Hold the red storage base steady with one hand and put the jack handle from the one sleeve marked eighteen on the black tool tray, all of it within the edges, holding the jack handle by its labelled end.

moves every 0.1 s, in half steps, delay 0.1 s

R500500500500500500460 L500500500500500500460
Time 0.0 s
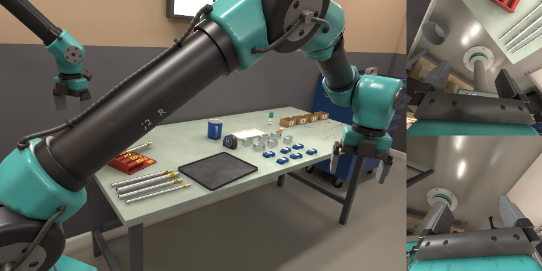C521 R600579404500600500593500464094 L396575482500600501593500464094

R491502508500500500460 L501506509499502498460
R478506520503502501460 L500516522497502495460
R462508536506504501460 L501530536495504489460
R448510548506506501460 L503540549493506486460
R436512559506506501462 L503548561491508484462
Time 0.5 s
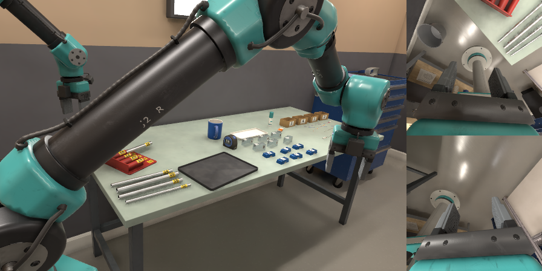C521 R594581409500600503592501462062 L396579488506600497592494461061

R430514563508508502500 L502552569490508482500
R425514567508508502500 L502556574490508482500
R425516567508508502500 L504558575491510480500
R426516569508508502500 L504558575491510480500
R424516570508506502500 L504558575489508481500
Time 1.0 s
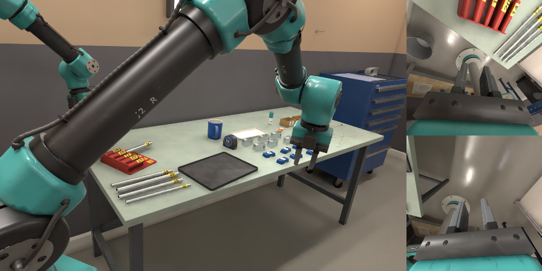C521 R574585427500600510589505455028 L397594508522597487585474455027

R424516570508506502500 L502556574489508481500
R426516569508508502500 L502554569492508481500
R424516570509508503500 L504554565492508481500
R426514566509508503500 L505552557491508484500
R426516569508508502500 L508552546493506486500
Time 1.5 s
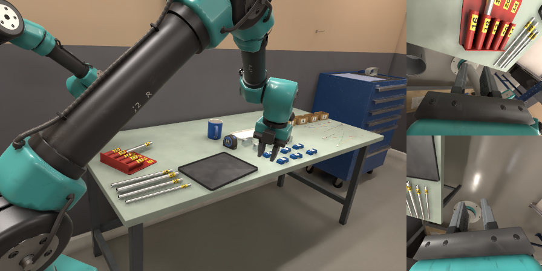C521 R554589446499598517586510450028 L398609527537590475576456452027

R424516570508506502500 L513550532494506487500
R426514566508506502500 L514544517496504491500
R427516567508508502500 L515542504498502494500
R427516567508508502500 L513532498
R426516569508508502500 L513524494
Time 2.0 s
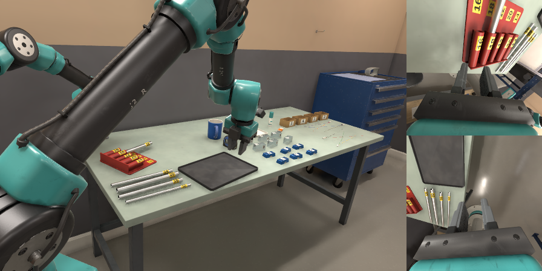C521 R533593466500597525582514444028 L401622533543585469569447451027

R425514567508508502500 L507514495
R425514567508506502500 L503508498
R427516567508506502500
R427516567508508502500
R424516570511508502500
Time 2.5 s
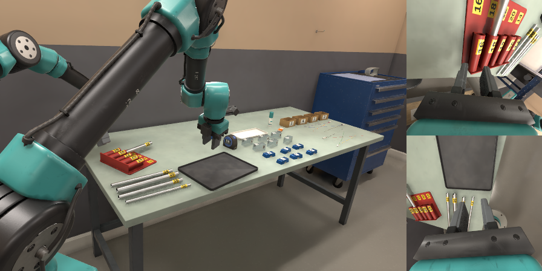C521 R513598485501595532578520440028 L403625532543585469569447451027

R426516569511508502500
R426516569508508502500
R427514567508506502500
R426514569508506502500
R427516567508508502500
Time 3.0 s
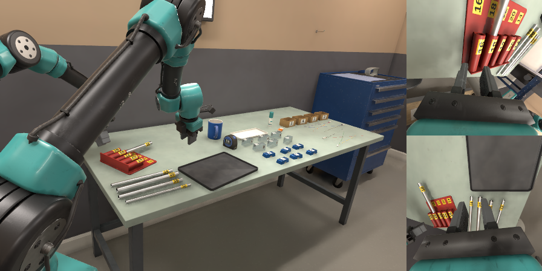C521 R492602504502592539573526436028 L403625532543585469569447451027

R426516569508508502500
R427514567508506502500
R426514569510508500500
R426516569510508500500
R427516567508506502500
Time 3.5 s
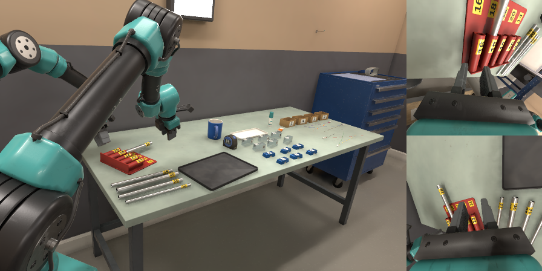C521 R471606523504589546567531433028 L403625532543585469569447451027

R427516567508506502500
R435518564508508502500
R445524560508508502500
R454532554507506500500
R469538543507504500500
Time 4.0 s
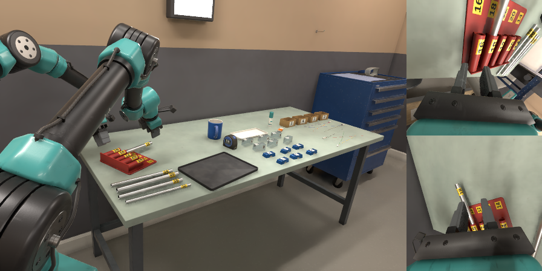C521 R453612540507585552562537431028 L403625532543585469569447451027

R483542536506504501500
R493542529506504501500
R499534520
R502530513503502501500
R501518509
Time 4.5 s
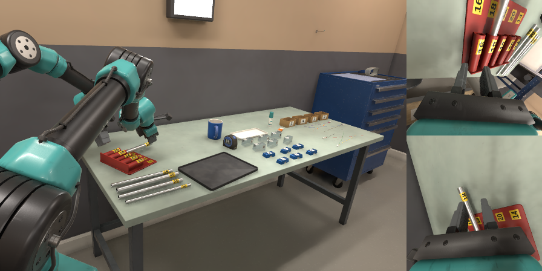C521 R450622548508583555560540431028 L403624532543585469569447451027

hold
hold
hold
R500500500 L502502499
L506514491
L511526485
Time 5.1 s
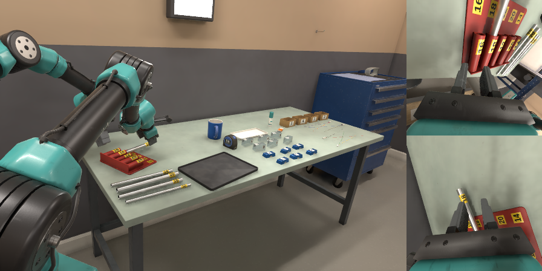C521 R450624549508583556560541431028 L403625532543585469569447451027

L515532483
L516534481
L515530487
L513524491
L510518493
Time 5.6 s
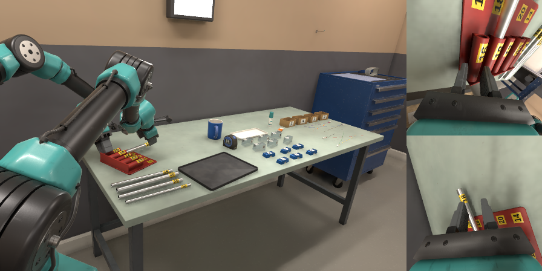C521 R450624549508583556560541431028 L407633528543585469569447451027

L508514494
hold
L502502499
L500500500500500500473
hold
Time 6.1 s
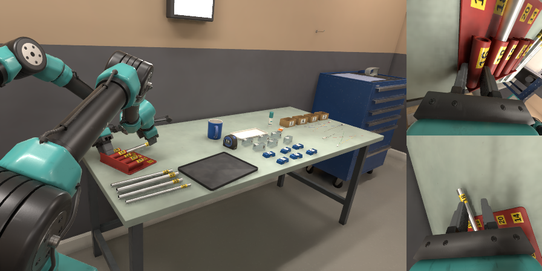C521 R450624549508583556560541431028 L408636527543585469569447451027

hold
hold
hold
hold
L499500506500508500500
L498500508500516500500
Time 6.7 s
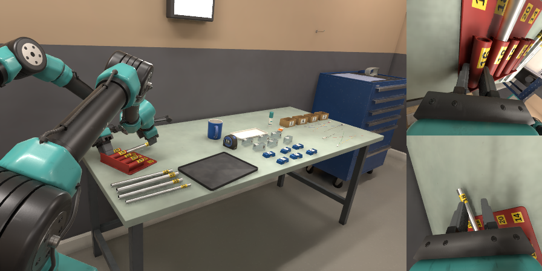C521 R450624549508583556560541431028 L408636527543585469569447451023

L501500512500520500500
L502500513500522500500
L504500512500522500500
L501500509500518500500
L502500506500510500500
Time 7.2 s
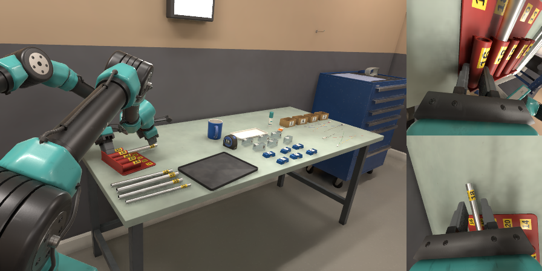C521 R450624549508583556560541431028 L408636530536585461558447438023

hold
hold
hold
R498514508501498502500
R498530518504498502500
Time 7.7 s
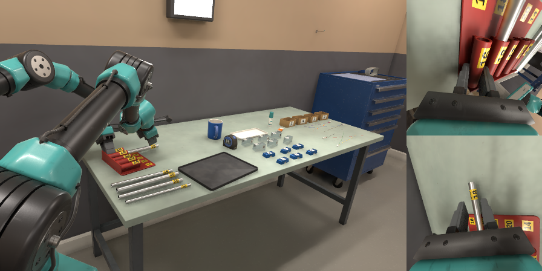C521 R450624549508583556560541431028 L409636530535585460556447437023

R499538520504498502500
R500534522504496502500
R500530522
R501526519
R500520514
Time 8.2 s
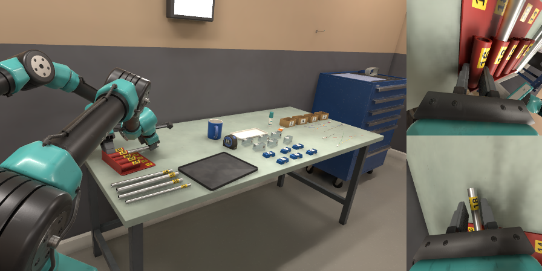C521 R450633555505581558560544433028 L409636530535585460556447437023

R501514509
R501506504
hold
hold
R500500500500500500472
hold
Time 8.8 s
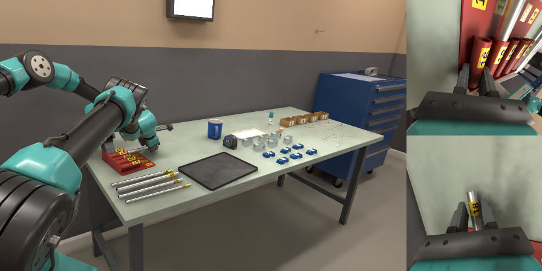C521 R450636556505581558560544434028 L409636530535585460556447437023

hold
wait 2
R500502500500500500500
hold
R500500500
hold
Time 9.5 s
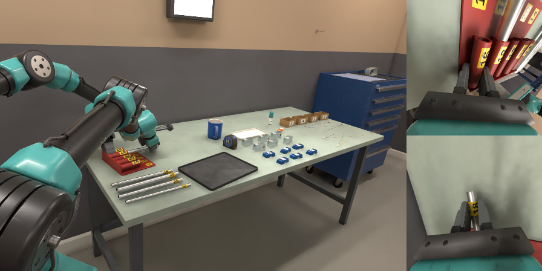C521 R450636556505581558560544433017 L409636530535585460556447437023

R501500502
R506498505501498502500
R514496513505500504500
R524496520511500509500 L498500501500502500500
R530498526515500514500
R533498526517502515500 L500500500
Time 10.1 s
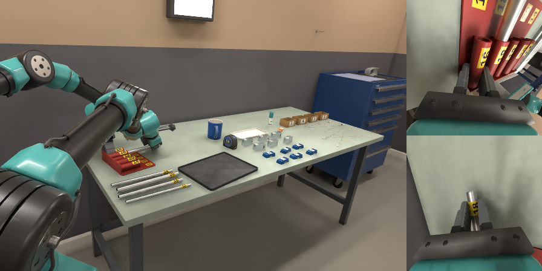C521 R452635558503580560559547434017 L409636530535585460556447437023

R531496527517500515500
R534496528517500515500
R537496525520502515500
R543492524521506512500
R543490516509508503500
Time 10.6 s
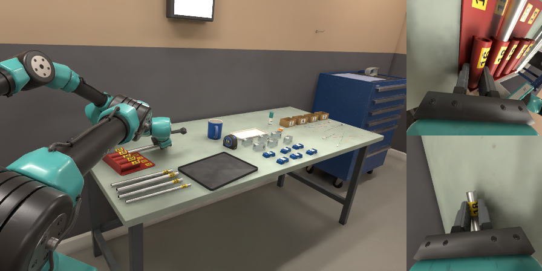C521 R461635566494568573550565443017 L408636530535585460556447436023

R546486510499510491500
R546474502495508489500
R542460498497504495500
R553460485493506497500
R569474467485508496500
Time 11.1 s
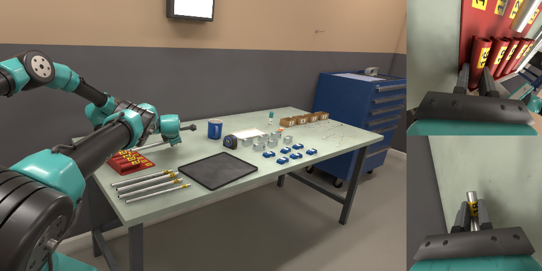C521 R475628569500565576548567443017 L408636530535585460556447436023

R583488455480510492500
R587498450477510492500
R587502447477512492500
R589502446477512492500
R586500448477512492500
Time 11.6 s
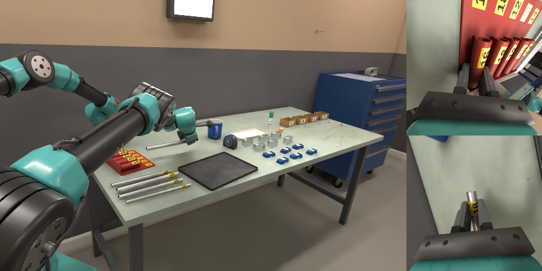C521 R497626557512577563546552428017 L408636530535585460556447436023

R584502446477512492500
R586502445479510490500
R587502447479510490500
R586498448477512492500
R584500449477512492500
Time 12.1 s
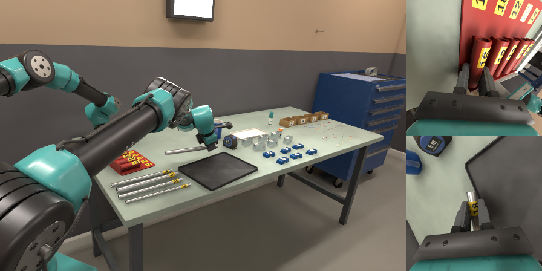C521 R518626544524585547543534416017 L408636530535585460556447436023

R581502451480512492500
R571502455483510493500
R563500461483508493500
R557500466484508494500
R546504471489506495500
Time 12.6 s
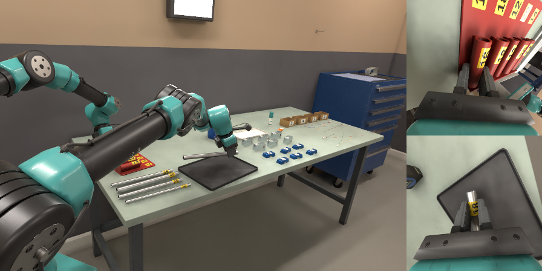C521 R542626529535590525535512407017 L408636530535585460556447436023

R539508475
R526512485
R513516491498500501500
R505516497
R502508499
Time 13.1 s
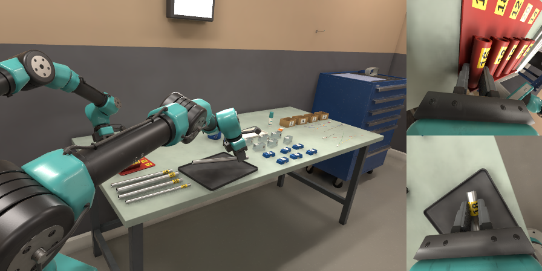C521 R551629524538590520533507406017 L408636530535585460556447436023

hold
hold
hold
R495510496499504498500
R491520494498506497500
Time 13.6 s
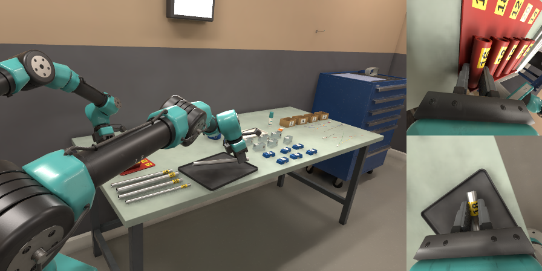C521 R551630524538590519532506406017 L408636530535585460556447436023

R493522497498504497500
R496522498497502499500
R499522498497502499500
R501516497
R499512498
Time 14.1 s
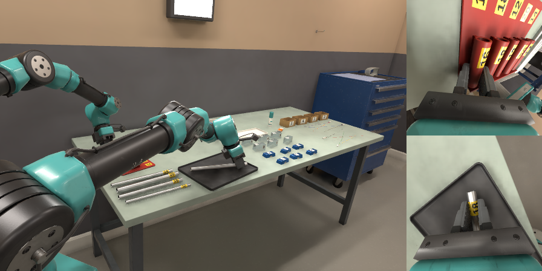C521 R550636523541590516529504404017 L408636530535585460556447436023

R500506500
hold
R500500500
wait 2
R500498500
R500498500500500500510
R500498500500500500506
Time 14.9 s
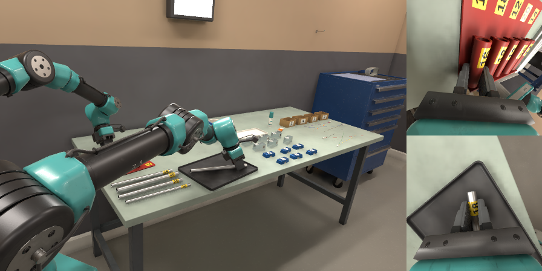C521 R550638523541590516529503404017 L408636530535585460556447436023

hold
hold
hold
hold
R497496499
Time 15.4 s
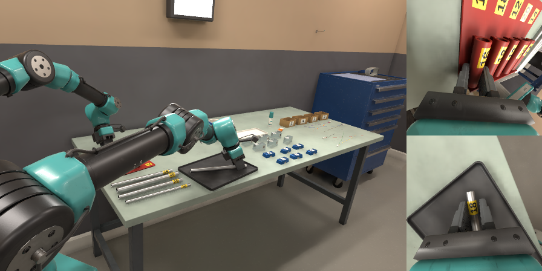C521 R550638523541590516529503404023 L408636530535585460556447436023

R491482497
R484464494 L500500500500498500500
R476448490 L499500496500492500500
R472438488501500502540 L498500490500484500500
R472436488501500502540 L496500488500478500500
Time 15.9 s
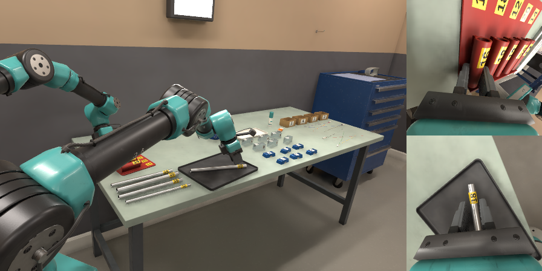C521 R546629521542590516529504404025 L408636530536585461558447439023

R473444489500500500540 L498500487500476500500
R477452492500500500540 L499500488500478500500
R484462491498500501540 L500500490500482500500
R491478497498500501538 L501500494500490500500
hold
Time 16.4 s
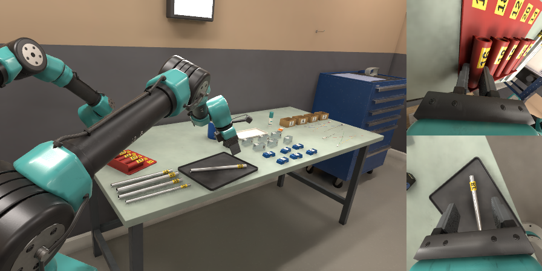C521 R540616519541590516529504404065 L408636527543585469569447450023

R500500500
hold
L500500500500500500510
L500500500500500500505
hold
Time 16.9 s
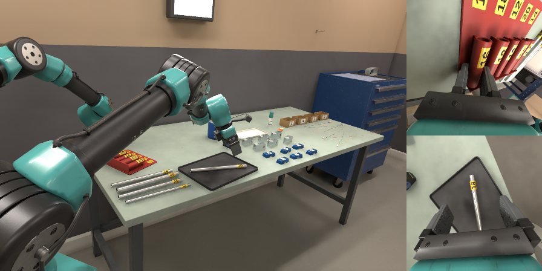C521 R540615519541590516529504404094 L408636527543585469569447451030

hold
L498496501
L492482506
L484466511
L475452517
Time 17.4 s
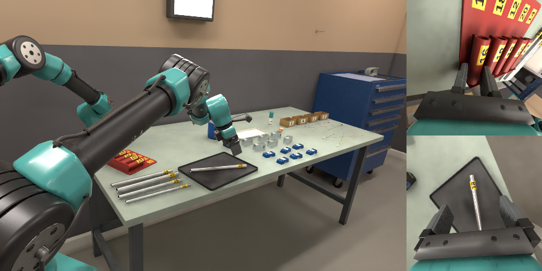C521 R540615519541590516529504404094 L407633527543585469569447451028

L470442523500500500540
L470442523500500500540
L472446519500500500540
L477454516500500500540
L482466513500500500540
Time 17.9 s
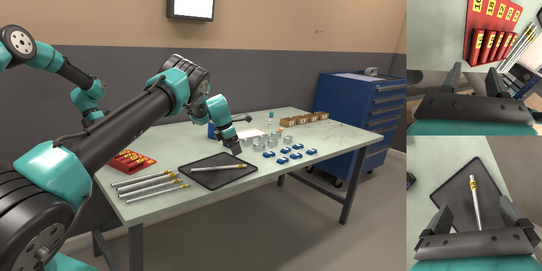C521 R540615519541590516529504404094 L399618533543585470569447451055

L488480508500500500534
hold
L500500500
hold
hold
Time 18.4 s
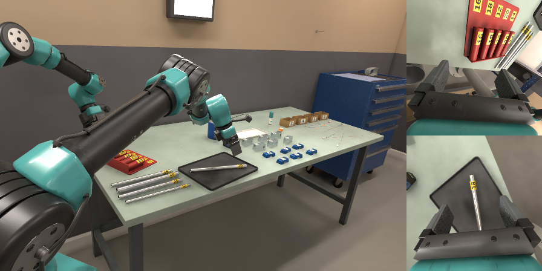C521 R540615519541590516529504404094 L397615534543585470569447451094

hold
hold
hold
hold
hold
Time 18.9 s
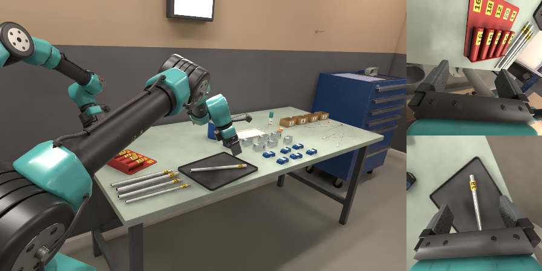C521 R540615519541590516529504404094 L397615534543585470569447451094

hold
hold
hold
hold
hold
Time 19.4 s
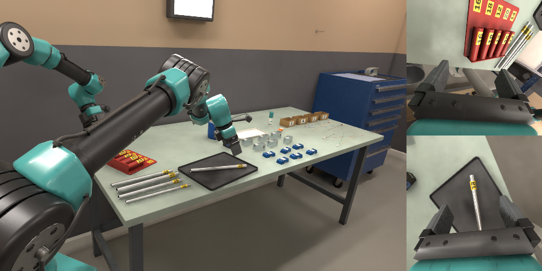C521 R540615519541590516529504404094 L397615534543585470569447451094

done
